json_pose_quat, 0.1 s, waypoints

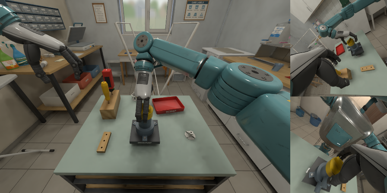R 474 0 1026, 0 0 -100, -98 18 0, 70, tips 15 4 124, 24 89 125, 6 89 126. L 491 253 1152, 0 0 -100, -42 91 0, 64, tips 15 -7 125, 24 -86 126, 6 -86 125. Base. Head 0 35. Camera 197 0 1283, 82 0 -57, 0 -100 0
{"right": {"position": [0.474, 0.000, 1.026], "rotation": [0.001, -0.641, 0.768, 0.001], "gripper": 0.070, "thumb": [0.015, 0.004, 0.124], "index": [0.024, 0.089, 0.125], "middle": [0.006, 0.089, 0.126]}, "left": {"position": [0.491, 0.253, 1.152], "rotation": [0.002, 0.216, -0.976, -0.001], "gripper": 0.064, "thumb": [0.015, -0.007, 0.125], "index": [0.024, -0.086, 0.126], "middle": [0.006, -0.086, 0.125]}, "base": [0.000, 0.000, 0.000], "head": [-0.001, 0.612]}

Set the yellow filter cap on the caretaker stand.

{"right": {"position": [0.475, 0.001, 1.026], "rotation": [0.001, -0.450, 0.893, 0.000], "gripper": 0.069, "thumb": [0.015, 0.005, 0.124]}, "left": {"rotation": [0.002, 0.221, -0.975, 0.001], "thumb": [0.015, -0.008, 0.124], "middle": [0.006, -0.087, 0.125]}, "head": [-0.003, 0.616]}
